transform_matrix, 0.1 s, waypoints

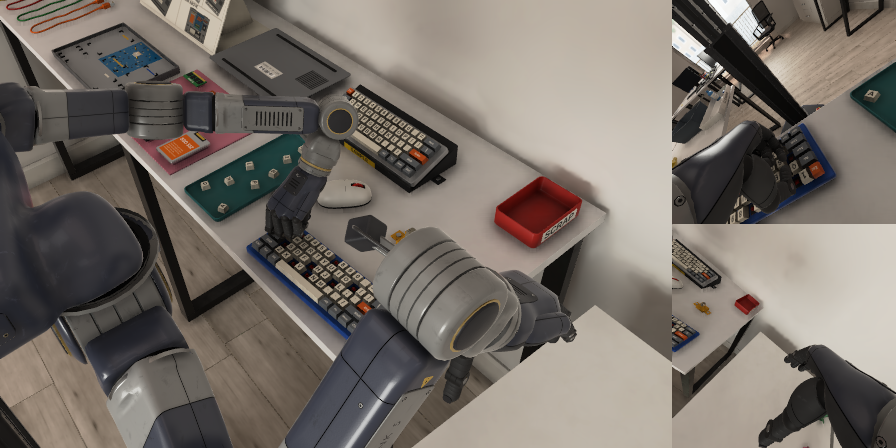R 334 -489 366, 0 0 -100, 100 0 0, 96, tips 15 -12 123, 21 106 124, 4 106 125, -13 107 122, -28 104 102. L 475 40 44, 0 0 -100, 100 0 0, 0, tips 18 -34 106, 19 -56 108, 6 -43 74, -10 -40 66, -22 -39 60. Base. Camera -2 -676 920, 44 55 -71, 74 -67 -5
right matrix: 0.000 1.000 -0.002 0.334 1.000 0.000 0.002 -0.489 0.002 -0.002 -1.000 0.366; gripper: 0.096; thumb: 0.015 -0.012 0.123; index: 0.021 0.106 0.124; middle: 0.004 0.106 0.125; ring: -0.013 0.107 0.122; little: -0.028 0.104 0.102
left matrix: -0.005 1.000 -0.001 0.475 1.000 0.005 -0.001 0.040 -0.001 -0.001 -1.000 0.044; gripper: 0.000; thumb: 0.018 -0.034 0.106; index: 0.019 -0.056 0.108; middle: 0.006 -0.043 0.074; ring: -0.010 -0.040 0.066; little: -0.022 -0.039 0.060
base: 0.000 0.000 0.000

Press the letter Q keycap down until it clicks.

right matrix: 0.000 1.000 -0.001 0.334 1.000 0.000 0.001 -0.489 0.001 -0.001 -1.000 0.366
left matrix: -0.012 1.000 0.000 0.475 1.000 0.012 -0.001 0.040 -0.001 0.000 -1.000 0.047; gripper: 0.001; thumb: 0.017 -0.039 0.106; index: 0.019 -0.052 0.108; little: -0.022 -0.039 0.059
base: 0.000 -0.001 0.000
